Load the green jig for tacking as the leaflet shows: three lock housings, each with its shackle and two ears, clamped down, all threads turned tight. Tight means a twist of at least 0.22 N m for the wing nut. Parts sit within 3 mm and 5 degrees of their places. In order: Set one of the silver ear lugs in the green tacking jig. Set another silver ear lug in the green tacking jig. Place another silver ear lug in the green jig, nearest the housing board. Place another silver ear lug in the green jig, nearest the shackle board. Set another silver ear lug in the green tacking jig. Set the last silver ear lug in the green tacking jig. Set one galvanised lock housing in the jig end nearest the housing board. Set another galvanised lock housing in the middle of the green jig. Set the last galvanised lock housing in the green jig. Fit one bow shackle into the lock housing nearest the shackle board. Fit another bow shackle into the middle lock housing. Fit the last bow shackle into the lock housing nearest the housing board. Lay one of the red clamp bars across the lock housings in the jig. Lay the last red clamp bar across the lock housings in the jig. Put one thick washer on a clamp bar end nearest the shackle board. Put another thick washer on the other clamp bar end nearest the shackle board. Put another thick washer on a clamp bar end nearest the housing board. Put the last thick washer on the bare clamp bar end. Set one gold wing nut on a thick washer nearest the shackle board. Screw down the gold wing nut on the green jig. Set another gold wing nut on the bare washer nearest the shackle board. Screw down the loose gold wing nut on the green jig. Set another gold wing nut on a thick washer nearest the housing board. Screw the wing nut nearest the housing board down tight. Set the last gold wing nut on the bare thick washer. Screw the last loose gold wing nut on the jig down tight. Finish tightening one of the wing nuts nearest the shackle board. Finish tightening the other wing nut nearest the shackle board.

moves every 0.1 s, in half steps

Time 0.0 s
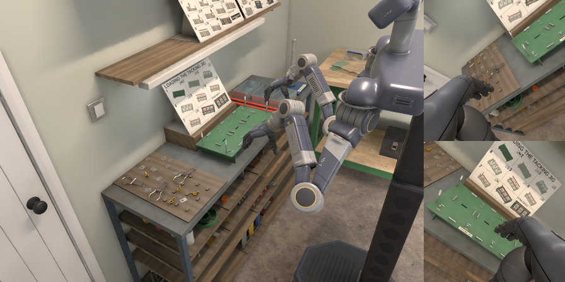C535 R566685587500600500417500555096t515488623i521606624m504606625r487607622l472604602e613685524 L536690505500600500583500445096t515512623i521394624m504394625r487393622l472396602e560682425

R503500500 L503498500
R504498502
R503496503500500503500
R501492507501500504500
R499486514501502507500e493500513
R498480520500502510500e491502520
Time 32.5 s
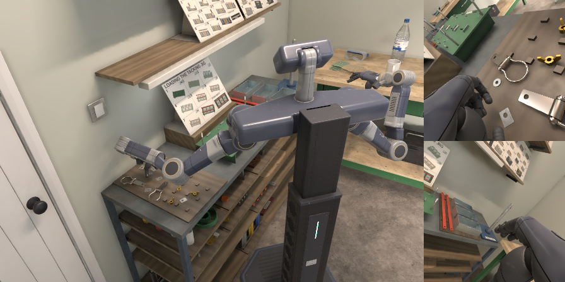C535 R663683600479588544461452579096t515488623i521606624m504606625r487607622l472604602e680721529 L417750548500600499413499450024t517480606i517426608m507456574r490460566l478461560e451704493

L504510499502500500500
L506522499
L505532497
L503534496
L502528498
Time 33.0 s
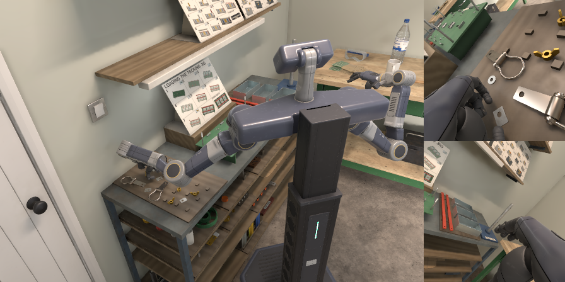C535 R663683600479588544461452578096t515488623i521606624m504606625r487607622l472604602e680721529 L417757548500600500413500450024t517480606i517426608m507456574r490460566l478461560e453707493

L502518498
L502508498
L500502498
hold
hold
Lt500497500i500504500
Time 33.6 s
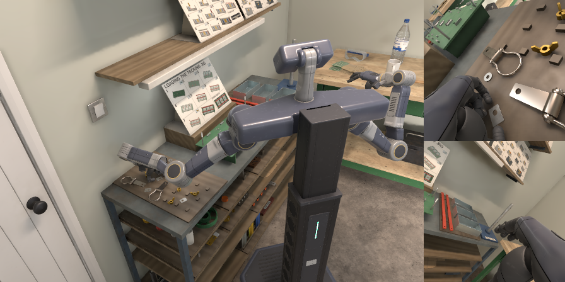C535 R663683600479588544461452579096t515488623i521606624m504606625r487607622l472604602e680721529 L417759548500600500413500450024t517480606i517426608m507456574r490460566l478461560e453708494

Lt500496500i500505500
Li500505500
Lt500497500i500505500
Lt500497500i500505500
Li501505500
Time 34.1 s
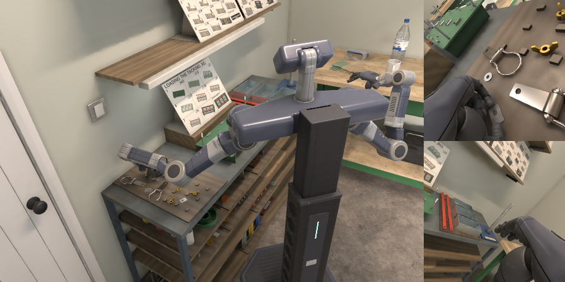C535 R663683600479588544461452578096t515488623i521606624m504606625r487607622l472604602e680721529 L417759548500600500413500450015t517475606i517434608m507456574r490460566l478461560e453708493

Lt501497500i501505500
Lt501497500i501505500
Lt500497500i500505500
Lt500497500i500505500
Lt500496500i500505500
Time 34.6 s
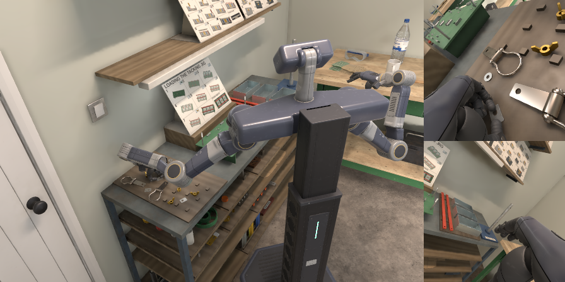C535 R663683600479588544461452578096t515488623i521606624m504606625r487607622l472604602e680721529 L417759548500600500413500450006t517470606i518442608m507456574r490460566l478461560e453708493

Lt500496500i501505500
Lt500496500i501505500
Lt500496500i501505500
Lt500496500
Lt500496500
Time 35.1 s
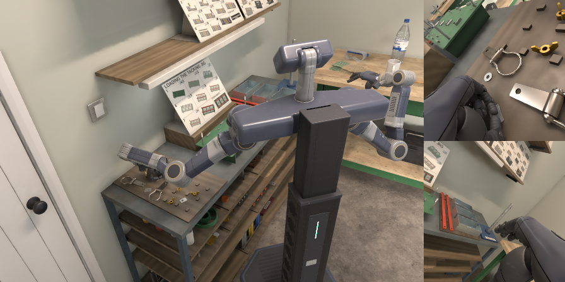C535 R663683600479588544461452579096t515488623i521606624m504606625r487607622l472604602e680721529 L417759548500600500413500450000t517465606i519448608m507456574r490460566l478461560e453708493

L502498498t500496500
L502490498t500496500
L500482498t500496500
L500472498t500498499
L504462501t500498498i500503498m500500499r500500499l501500499
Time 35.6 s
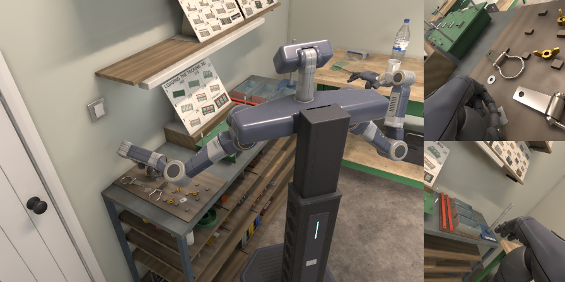C535 R663683600479588544461452579096t515488623i521606624m504606625r487607622l472604602e680721529 L418755548500600500413500450000t517460607i519448608m507456574r490460566l478461560e453707493

L509444506500498498500m500500497r500500497l501499498e492480490
L516426513l501500497
L529418526500494500500m500500497r500500497
L543416541500492500500t501498499m500500497l500500498e493478493
L555424552500490500500r499499498e491472494
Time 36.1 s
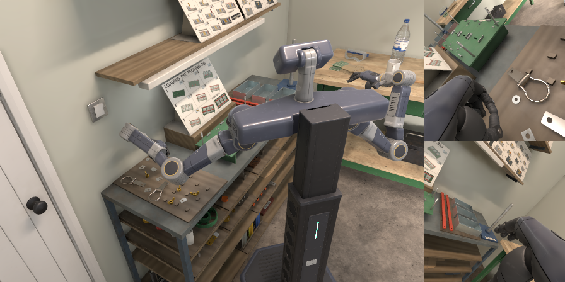C535 R663683600479588544461452578096t515488623i521606624m504606625r487607622l472604602e680721529 L425735556500600500416500446000t517461606i519449608m507456570r490460562l479461556e451702491

L562436559500490500500l500499499e493482505
L566448566500488498500e495496515
L569456571502486498500e495502524
L571464571502486500500m499500499e496504528
L573470572500486500500e496500532
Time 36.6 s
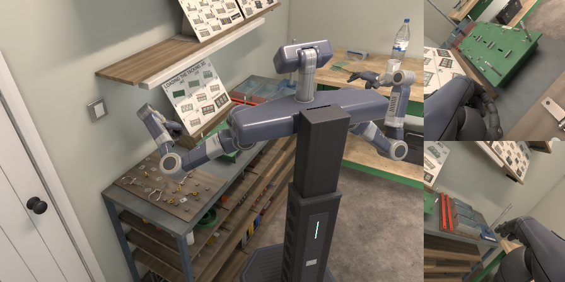C535 R663683600479588544461452579096t515488623i521606624m504606625r487607622l472604602e680721529 L443722575499600500423500437000t518461606i519449608m506456569r490459561l479460555e449700495

L575478572500486498500m500500499e495500536
L575484574502484498500e496500540
L575488576502484500500e497500546
L577492576500486500500e501506557
L577498574500486500500
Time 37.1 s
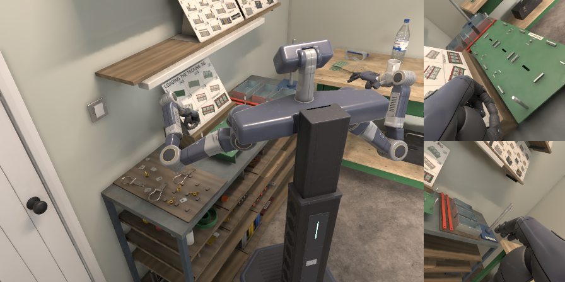C535 R663683600479587544461452579096t515488623i521606624m504606625r487607622l472604602e680721529 L464719596500600500432499427000t518461606i519449608m507456568r490459561l479460555e448699508

L575504574502486498500
L575512574502486498500t500499499
L575518574502488500500i500501499
L573526574502490500500e514498564
L568534569500492500500
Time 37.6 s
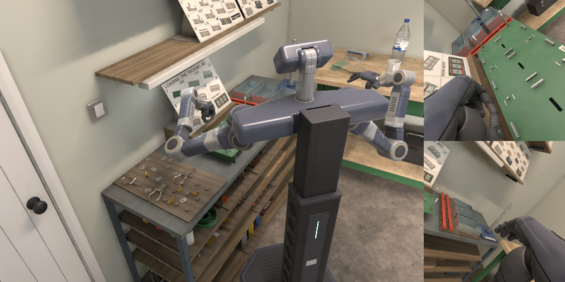C535 R663683600479587544461452579096t515488623i521606624m504606625r487607622l472604602e680721529 L484724617500600500441500419000t517461606i519449607m507456568r490459561l479460555e451700525

L556548556500494500500
L544558544502496500500
L524554523
L507544507502498500500
L500524498t500498499
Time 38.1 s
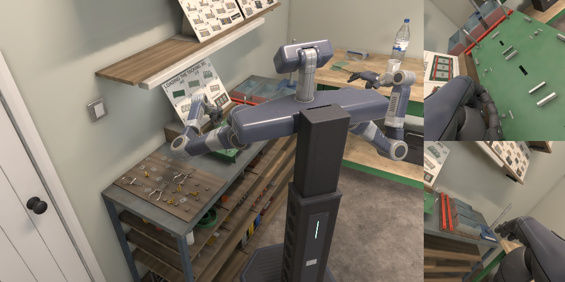C535 R663683600479587544461452579096t515488623i521606624m504606625r487607622l472604602e680721529 L492738625500600500443500418000t517461606i519449607m507456568r490459561l479460555e456705533

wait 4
Li500502499
L498498498
hold
hold
L498482498t501500500i500499500m500500501
L497462495t500508503i499490501m500500502r500500502l500500501e491476504
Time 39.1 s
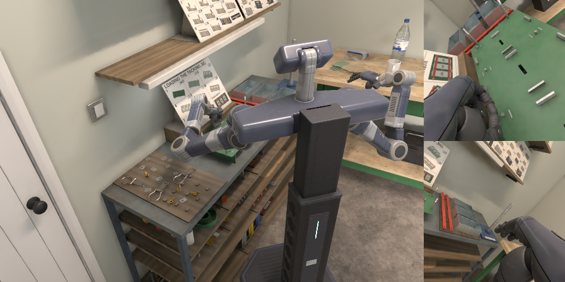C535 R663683600479587544461452579096t515488623i521606624m504606625r487607622l472604602e680721529 L492736625500600500443500418000t517461606i519449607m507456568r490459561l479460555e456706533

L493440486500496500500t499516502i497480501m500500505r500501503l500500502e484466499
L482426476500490500500t499518500i497479500m499500505r500501505e482466490
L470424457500482500500t499512499r500501503l500500502e477470471
L456432442500476500500t499506500m500500502r500500502e475476450
L445448430500472500500t500502500e476486434
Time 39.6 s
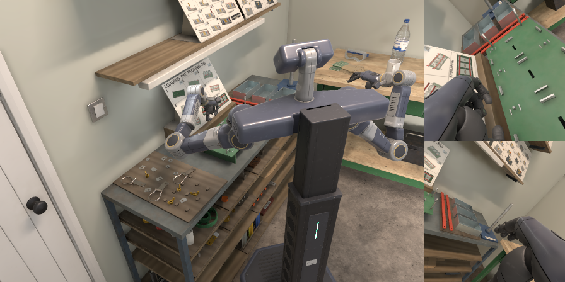C535 R663683600479587543461452579096t515488623i521606624m504606625r487607622l472604602e680721529 L486719617500600501454500411024t516480607i516426608m506456574r490460566l478460558e450698526

L436464424498470500500e481494423
L429478425498466500500l501501501e488502418
L425488426498462500500e494506415
L423494427500460500500e502508419
L420496431500460500500e505508422
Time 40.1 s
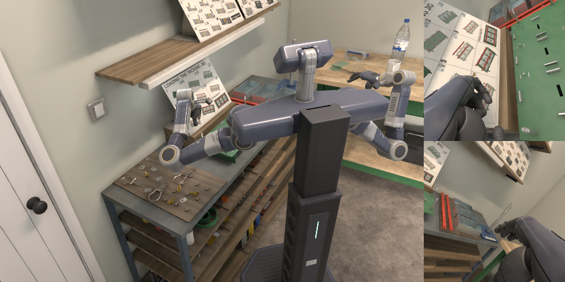C535 R663683600479587544461452578096t515488623i521606624m504606625r487607622l472604602e680721529 L467713597500600501486500401025t517480607i516426608m506456574r490460566l479461559e448698504

L417498437498458500500
L414500440498456500500
L411500444500456500500
L411502448500458500500e512500451
L408508451500458502500e511496457
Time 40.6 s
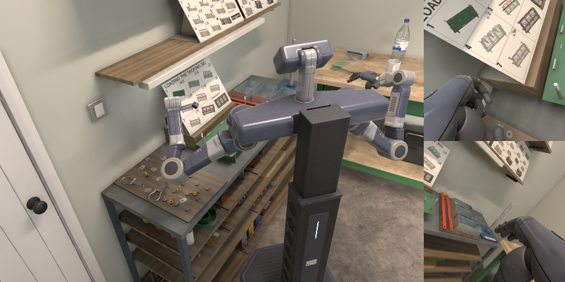C535 R663683600479587544461452578096t515488623i521606624m504606625r487607622l472604602e680721529 L443713581501600500526500403025t517480607i516426608m506456574r490460566l479461559e451700488

L407514453500458502500
L409524457500460500500
L410534462498462500500
L417550465498464500500e513516486
L426564471500466502500e517524487
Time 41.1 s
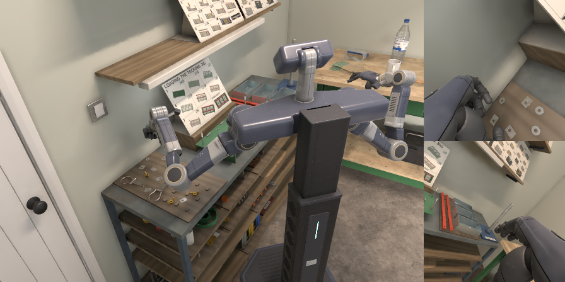C535 R663683600479587544461452578096t515488623i521606624m504606625r487607622l472604602e680721529 L420720571501600500557499418025t517480607i516426608m506456574r490460566l479461559e454703482

L440578476500470502500e520534494
L454588483500474502500e523542498
L472588488500482502500e525542499
L485582493502488502500e524540501
L493564496
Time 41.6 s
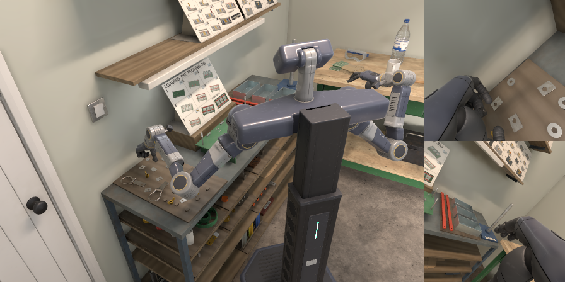C535 R663683600479588544461452579096t515488623i521606624m504606625r487607622l472604602e680721529 L407742566500600499574499433025t517480607i516426608m506456574r490460566l479461559e460713481

L498544498500498500500
L500522498
hold
L500498498
hold
L502500498
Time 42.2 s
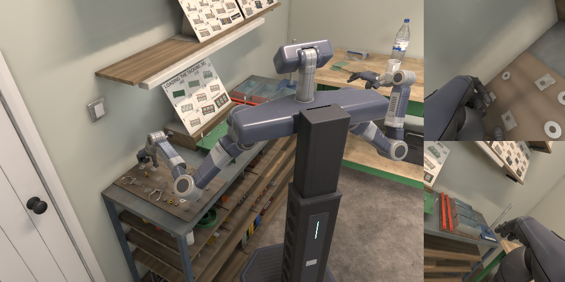C535 R663683600479587544461452578096t515488623i521606624m504606625r487607622l472604602e680721529 L406750566500600500575499434025t517480607i516426608m506456574r490460566l479461559e462716481

L507508497
L511520498
L509528498
L504532499502500500500
L500528498
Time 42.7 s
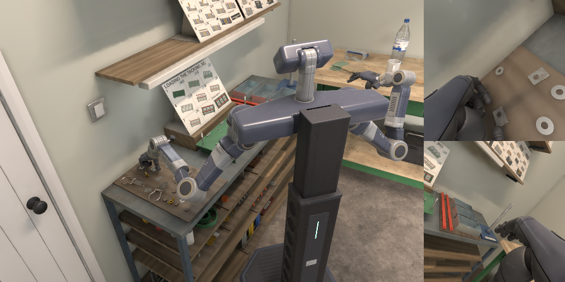C535 R663683600479587544461452578096t515488623i521606624m504606625r487607622l472604602e680721529 L408757566500600500576500434025t517480607i516426608m506456574r490460566l479461559e465720481

L502520498
L502510498
hold
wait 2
Lt501494500i501505500
hold
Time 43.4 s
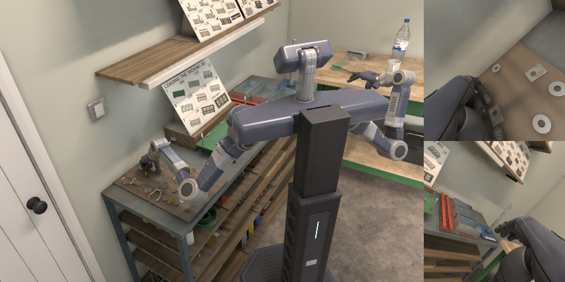C535 R663683600479587544461452578096t515488623i521606624m504606625r487607622l472604602e680721529 L408759566500600500576500434024t517480607i516426608m506456574r490460566l479461559e466721481

Li500505500
Li501505500
Li501505500
Lt500499500i501505500
Lt500497499i500505500
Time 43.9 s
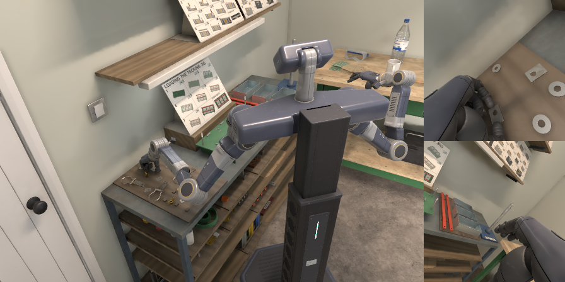C535 R663683600479587544461452578096t515488623i521606624m504606625r487607622l472604602e680721529 L408759566500600500576500434013t518474607i518435608m506456574r490460566l479461559e466721481

Lt500496499i500505500
Lt500496500i500505500
Lt500497500i501505500
Lt500497500i501505500
Lt500497500i501505500
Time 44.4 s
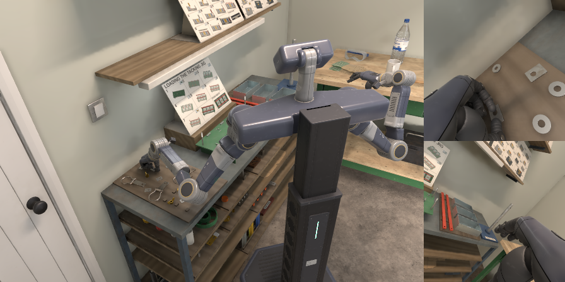C535 R663683600479587544461452578096t515488623i521606624m504606625r487607622l472604602e680721529 L408759566500600500576500434004t518468606i519443608m507456574r490460566l479461559e466721481

Lt500496500i500505500
Lt500496500i500505500
Lt500496500
Lt500496500
L500494498t500497500
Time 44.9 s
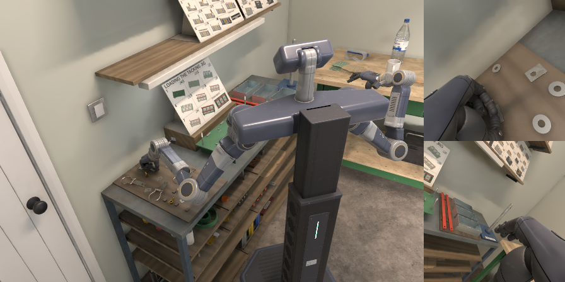C535 R663683600479587544461452578096t515488623i521606624m504606625r487607622l472604602e680721529 L408759566500600500576500434000t518463607i519449608m507456574r490460566l479461559e466721481

L500486498t500496500e493490496
L500478498t500495500e489486496
L500472498t500500499i500501499
L502456500t501498498i501503498m500500499r500500499l500500499
L506438501500504500500m500500497r500500497l500500498
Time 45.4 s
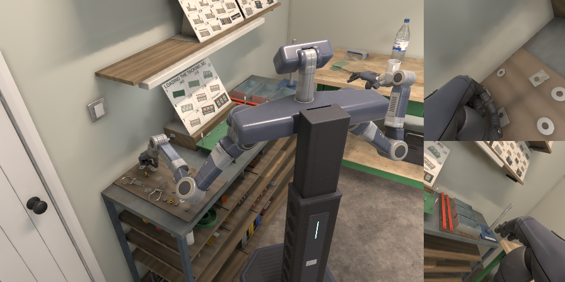C535 R663683600479587544461452578096t515488623i521606624m504606625r487607622l472604602e680721529 L408752566500600500576500434000t517461606i519449608m507456574r490460566l479461559e463718481

L514422503500510500500t500497499l500500497
L525410505500518500500m500500497r500500497e475456495
L540408512500524500500m500500497r500499498l500499498e473452495
L554414517500530500500m500500497r500499498
L569428524500534500500r500499498
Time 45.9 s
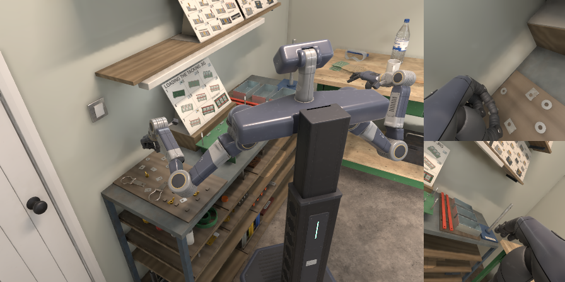C535 R663683600479587544461452578096t515488623i521606624m504606625r487607622l472604602e680721529 L415732568500600500565500424000t517460606i520449608m507456570r490460562l478460556e457708480

L580444528500536500500
L587458534500540500500e485482515
L592470539500542498500e486486522
L594480541500542498500t500498499e486490530
L593488545500544500500e485492534
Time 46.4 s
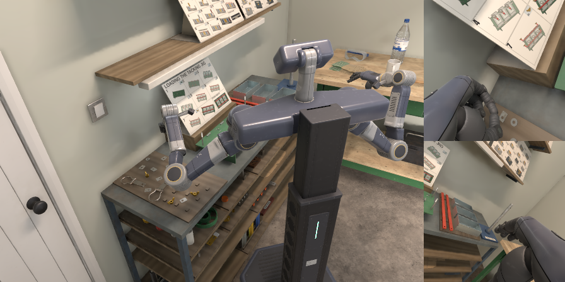C535 R663683600479587544461452578096t515488623i521606624m504606625r487607622l472604602e680721529 L440719579500600500530500404000t517460606i520449608m507456568r490459561l478460555e453703485

L590494549500546500500i500502499
L587498552500546498500t500499499
L587500556500546498500
L584500560500544500500e486490569
L579500563500542500500e487484573
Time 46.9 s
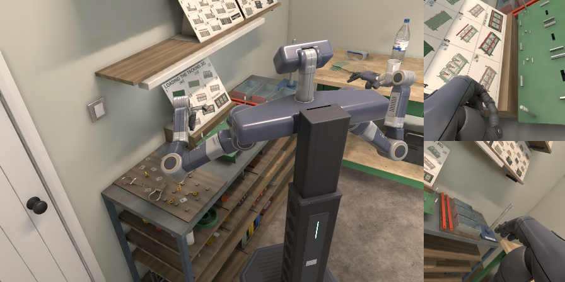C535 R663683600479588544461452579096t515488623i521606624m504606625r487607622l472604602e680721529 L464719594499600500487500401000t517461606i519449608m507456568r490459561l478460555e449702500

L577502566500540500500
L574506570500538498500
L571510573502536498500
L567520574502532500500
L561534573500526500500e519498579
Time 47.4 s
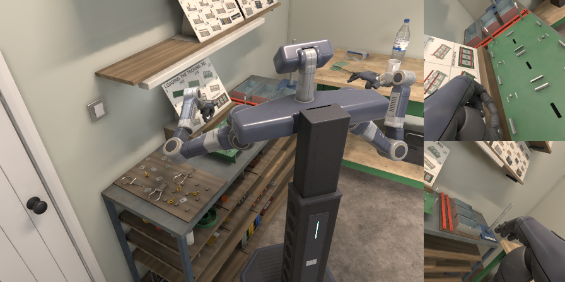C535 R663683600479588544461452579096t515488623i521606624m504606625r487607622l472604602e680721529 L482721612500600500456500410000t517461606i519449608m507456568r490459561l478460555e450700524

L549548561500520500500e522506564
L534560544502514500500e523524537
L518562524502508500500e519528518
L506552509e512524502
L500532500
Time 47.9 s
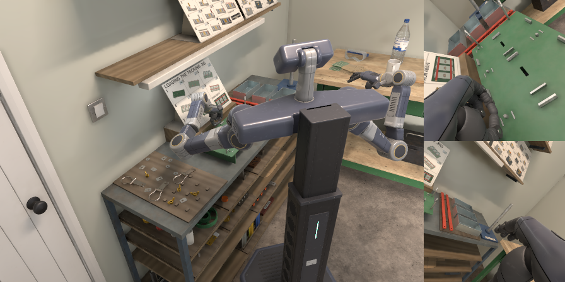C535 R663683600479587544461452579096t515488623i521606624m504606625r487607622l472604602e680721529 L492736625499600499443499418000t517461606i519449608m507456568r490459561l478460555e455704534

L498512498
hold
hold
L499482496i500501499
L497462493t500504500i499495500m500500501r500500501l501501501
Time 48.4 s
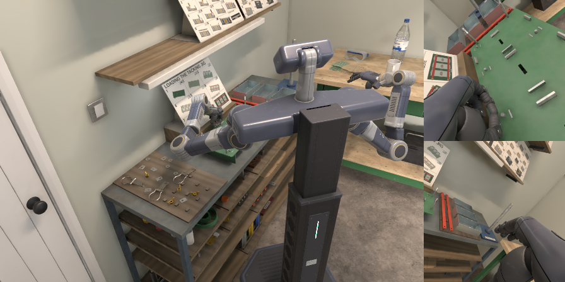C535 R663683600479587544461452579096t515488623i521606624m504606625r487607622l472604602e680721529 L492737625499600500443499418000t517461606i519449608m507456568r490459561l478460555e455704533

L493440486500496498500t500511501i498484501m500500502r500500502l500500502
L484426476500490498500t499518500i497478500m500499504r500499503l500500502e482468488
L471426460500482500500t499516500i498482499r500500503l500500502e476466469
L456432442500476500500t500511501i499490499m500500504l500500502e473472450
L445448430500472500500t500504500e476486434
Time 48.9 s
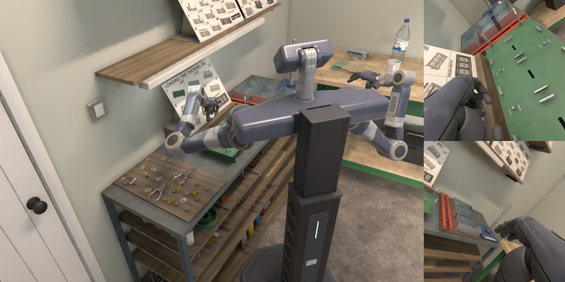C535 R663683600479587544461452579096t515488623i521606624m504606625r487607622l472604602e680721529 L486719617500600500454500411024t516480607i516426607m507456573r490459565l478460558e450697526

L438464424500470500500i500499500r500501501l500500501e482494425
L432478423500466500500r500501501e490504418
L427486424498462500500i500501500e494506415
L425494428498460500500l501501501e500506418
L422496431498460500500e505506424
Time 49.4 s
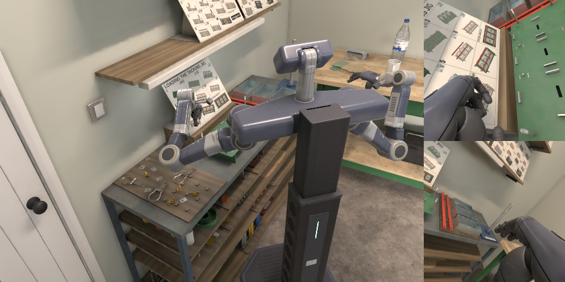C535 R663683600479587544461452578096t515488623i521606624m504606625r487607622l472604602e680721529 L469713599500600500482500402025t516481606i516425607m507456574r490460566l478460559e447698504

L417498435500458500500e510508429
L414500438500458500500e513506435
L413502444500456500500e513504445
L411504448498456500500e512502451
L408510451498458500500e512504462
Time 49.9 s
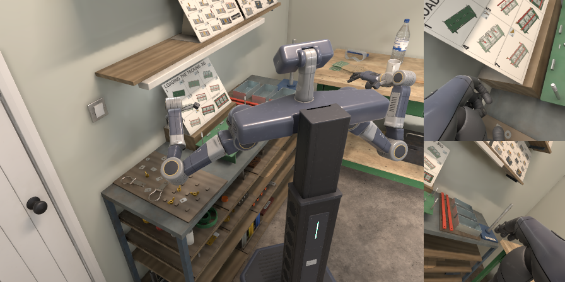C535 R663683600479587544461452578096t515488623i521606624m504606625r487607622l472604602e680721529 L446713582500600501522500402025t516481606i516426607m507456574r490460566l479461560e451700487

L407514453500458500500e513506468
L411524458500460502500e514510472
L412534460500462502500e514514480
L419548466500464500500e515522485
L429564469500468500500e516528491
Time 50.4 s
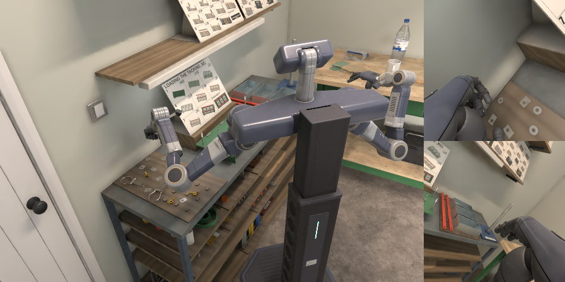C535 R663683600479587544461452578096t515488623i521606624m504606625r487607622l472604602e680721529 L419722570501600500559499420025t516481606i516426607m507456574r490460566l479461560e455703481

L442578476500472502500e520536494
L454586483500474502500e523540498
L471586490500480502500e524542501
L485580493500486502500e524538501
L493564496
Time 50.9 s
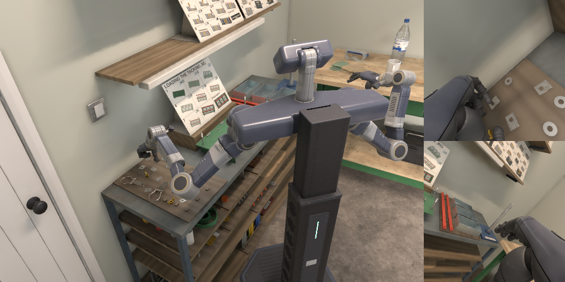C535 R663683600479587544461452578096t515488623i521606624m504606625r487607622l472604602e680721529 L409743566501600500574499433025t516481606i516426607m507456574r490460566l479461560e460713480

L498544498
L500522498
hold
L500498498
hold
L500500498
L502510498
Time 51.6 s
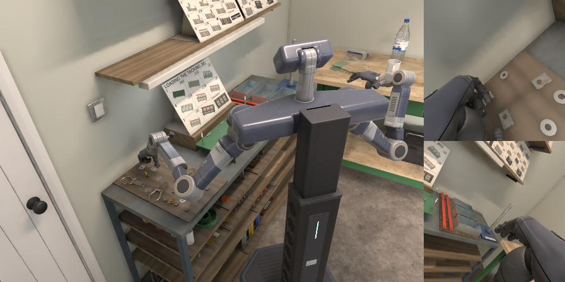C535 R663683600479587544461452578096t515488623i521606624m504606625r487607622l472604602e680721529 L408751566500600500575500434025t516481606i516426607m507456574r490460566l479461560e462716480

L502520498
L502528498
L502532500502500500500
L500526498
L500518498
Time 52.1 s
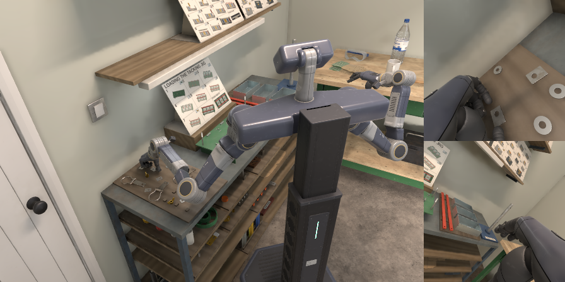C535 R663683600479588544461452579096t515488623i521606624m504606625r487607622l472604602e680721529 L408758566500600500575500434025t516481606i516426607m507456574r490460566l479461560e465720481

hold
hold
hold
Lt500496500i500505500
hold
Li500505500
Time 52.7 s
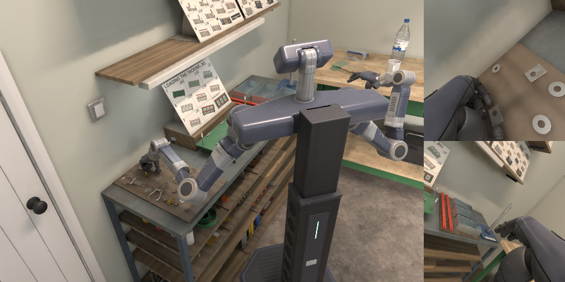C535 R663683600479587544461452578096t515488623i521606624m504606625r487607622l472604602e680721529 L408759566500600500575500434020t516478606i517429607m507456574r490460566l479461560e466720481

Li500505500
Lt501497500i501505500
Lt501497500i501505500
Lt501496500i501505500
Lt500496500i500505500
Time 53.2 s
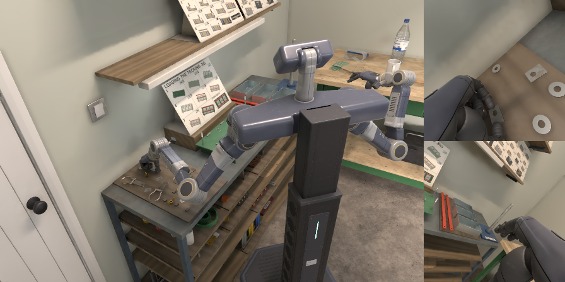C535 R663683600479587544461452578096t515488623i521606624m504606625r487607622l472604602e680721529 L408759566500600500575500434013t517474607i518437608m507456574r490460566l479461560e465720481

Li500505500
Lt500497500i500505500
Lt500496500i500505500
Lt500496500i500505500
Lt500496500i500505500
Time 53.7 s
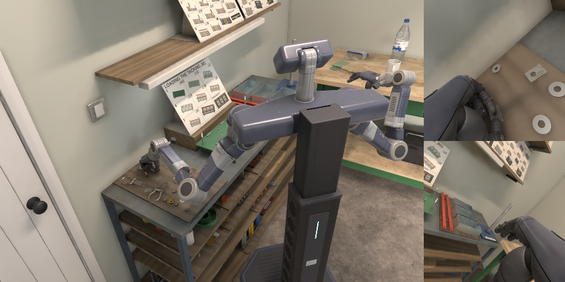C535 R663683600479587544461452578096t515488623i521606624m504606625r487607622l472604602e680721529 L408759566500600500575500434003t517468607i519444608m507456574r490460566l479461560e465720481

Lt500496500i500505500
Lt500496500i500503500
Lt500496500i500502500
L500496498t500496500
L500488498t500496500
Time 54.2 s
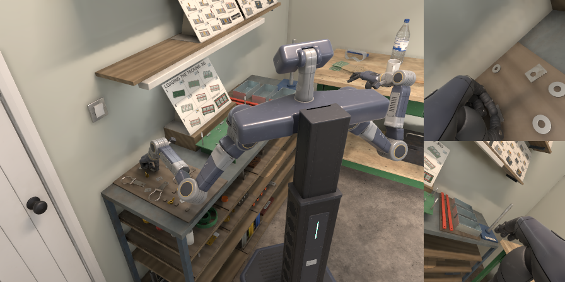C535 R663683600479588544461452578096t515488623i521606624m504606625r487607622l472604602e680721529 L408759566500600500575500434000t517462607i519449608m507456574r490460566l479461560e465720481

L500478498t500495499e489486496
L502470498t500499499i500502499
L502456498500502500500t501498498i501503498m500500498r500499499l500500498
L504438499500504500500m500500497r500500497l500500497
L514422503500510500500m500500497
